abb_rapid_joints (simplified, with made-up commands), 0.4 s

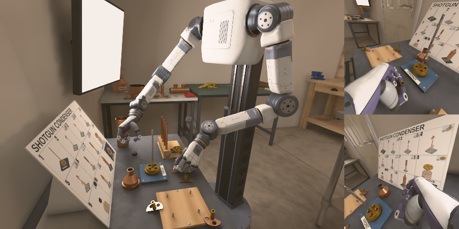R joints 30 25 -62 70 68 -11 33, 566 -9 90, -2 77 -64, 100 2 0, 11, tips 17 29 106, 18 65 107, 6 44 74, -10 40 66, -21 39 59. L joints -14 12 -29 89 -51 -39 131, 441 135 12, 52 -42 -74, -62 -78 0, 1, tips 18 -34 106, 19 -56 108, 7 -43 69, -10 -40 62, -21 -39 56. Torso joints 860. Base. Camera 815 694 464, -51 -80 -31, -85 53 3
T_ROB_R: MoveAbsJ [29.8,25.1,-62.3,70.3,68.0,-11.3,33.5], v10, fine, tool0;
T_ROB_R: g_MoveTo 10.6;
T_ROB_R: Set_thumb [17.2,28.9,106.3];
T_ROB_R: Set_index [17.9,65.2,107.2];
T_ROB_R: Set_middle [6.5,43.8,74.4];
T_ROB_R: Set_ring [-9.7,40.1,66.2];
T_ROB_R: Set_little [-21.3,39.1,59.3];
T_ROB_L: MoveAbsJ [-13.5,12.3,-29.3,88.7,-50.9,-39.2,130.8], v10, fine, tool0;
T_ROB_L: g_MoveTo 0.9;
T_ROB_L: Set_thumb [17.7,-33.8,106.4];
T_ROB_L: Set_index [19.0,-55.9,108.4];
T_ROB_L: Set_middle [6.6,-43.5,69.3];
T_ROB_L: Set_ring [-9.7,-39.9,61.7];
T_ROB_L: Set_little [-20.7,-39.3,55.8];
Set_torso [860.1];
Set_base [0.0,0.0,0.0];

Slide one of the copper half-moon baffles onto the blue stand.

T_ROB_R: MoveAbsJ [29.8,25.1,-62.3,70.3,67.9,-11.3,33.5], v10, fine, tool0;
T_ROB_R: g_MoveTo 10.8;
T_ROB_R: Set_thumb [17.3,28.7,106.4];
T_ROB_R: Set_index [17.8,65.3,107.3];
T_ROB_R: Set_middle [6.0,43.8,74.3];
T_ROB_R: Set_ring [-9.8,40.1,66.6];
T_ROB_R: Set_little [-20.9,38.4,59.4];
T_ROB_L: MoveAbsJ [-14.0,12.9,-29.4,91.4,-49.0,-40.6,128.6], v30, fine, tool0;
T_ROB_L: g_MoveTo 0.3;
T_ROB_L: Set_thumb [18.1,-37.3,104.0];
T_ROB_L: Set_index [19.7,-51.0,106.0];
T_ROB_L: Set_middle [6.6,-43.5,65.5];
T_ROB_L: Set_ring [-9.6,-39.8,57.8];
T_ROB_L: Set_little [-20.5,-39.3,52.8];
Set_base [0.0,0.1,0.0];
